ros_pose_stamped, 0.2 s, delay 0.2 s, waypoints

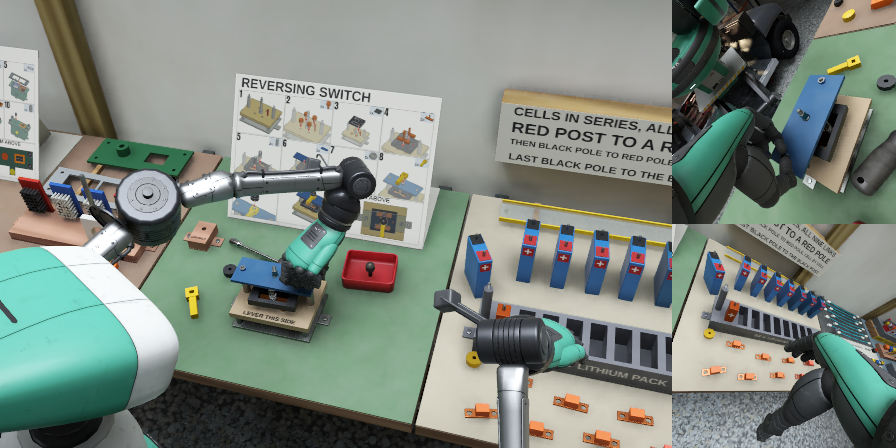R 534 -309 1069, 0 0 -100, 100 0 0, 96, tips 15 -12 123, 21 106 124, 4 106 125, -13 107 122, -28 104 102. L 528 121 950, 1 0 -100, 98 -18 1, 0, tips 18 -35 107, 19 -56 108, 7 -45 64, -10 -43 56, -22 -42 51. Base. Camera -41 -550 1926, 50 52 -69, 68 -73 -5
right_pose: {position: {x: 0.5344, y: -0.3090, z: 1.0689}, orientation: {x: -0.707, y: -0.707, z: 0.000, w: 0.000}}
right_gripper: {position: 0.0960}
right_thumb: {thumb_x: 0.0149, thumb_y: -0.0120, thumb_z: 0.1231}
right_index: {index_x: 0.0211, index_y: 0.1056, index_z: 0.1242}
right_middle: {middle_x: 0.0039, middle_y: 0.1063, middle_z: 0.1253}
right_ring: {ring_x: -0.0125, ring_y: 0.1067, ring_z: 0.1216}
right_little: {little_x: -0.0282, little_y: 0.1044, little_z: 0.1022}
left_pose: {position: {x: 0.5281, y: 0.1206, z: 0.9504}, orientation: {x: 0.769, y: 0.639, z: 0.004, w: 0.002}}
left_gripper: {position: 0.0004}
left_thumb: {thumb_x: 0.0183, thumb_y: -0.0351, thumb_z: 0.1067}
left_index: {index_x: 0.0193, index_y: -0.0558, index_z: 0.1079}
left_middle: {middle_x: 0.0067, middle_y: -0.0452, middle_z: 0.0636}
left_ring: {ring_x: -0.0100, ring_y: -0.0426, ring_z: 0.0565}
left_little: {little_x: -0.0219, little_y: -0.0419, little_z: 0.0512}
base: {forward: 0.0000, left: 0.0000, turn_left: 0.000}

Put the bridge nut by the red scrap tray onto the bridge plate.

right_pose: {position: {x: 0.5350, y: -0.3084, z: 1.0690}, orientation: {x: -0.707, y: -0.707, z: 0.000, w: 0.000}}
left_pose: {position: {x: 0.5286, y: 0.1212, z: 0.9489}, orientation: {x: 0.745, y: 0.667, z: 0.004, w: 0.001}}
left_gripper: {position: 0.0000}
left_index: {index_x: 0.0192, index_y: -0.0559, index_z: 0.1079}
left_middle: {middle_x: 0.0068, middle_y: -0.0452, middle_z: 0.0635}
left_ring: {ring_x: -0.0101, ring_y: -0.0427, ring_z: 0.0564}
left_little: {little_x: -0.0214, little_y: -0.0417, little_z: 0.0516}
base: {forward: 0.0000, left: 0.0001, turn_left: 0.000}
